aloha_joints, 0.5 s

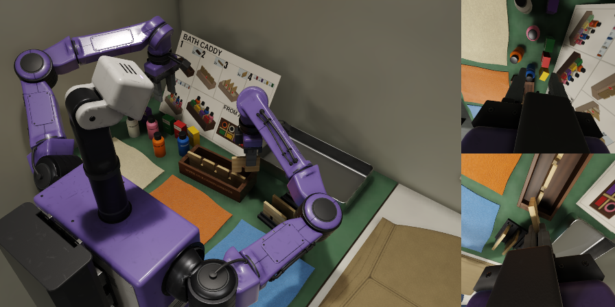R joints 88 18 108 89 -40 -138 -10, 491 -22 135, 0 -1 -100, 74 68 -1, 7. L joints 143 54 47 94 82 112 -98, 504 326 202, 0 0 -100, 100 -2 0, 45. Torso joints 610. Base. Camera -251 -552 1062, 55 45 -70, 63 -78 0
[2.498, 0.935, 0.825, 1.637, 1.427, 1.960, -1.719, 0.48, 1.531, 0.318, 1.893, 1.551, -0.697, -2.414, -0.173, 0.07, 0.610, 0.000, 0.000, 0.000]

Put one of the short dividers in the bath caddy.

[2.498, 0.935, 0.826, 1.636, 1.428, 1.961, -1.720, 0.48, 1.523, 0.119, 1.913, 1.405, -0.750, -2.431, -0.472, 0.00, 0.610, 0.000, 0.000, 0.000]
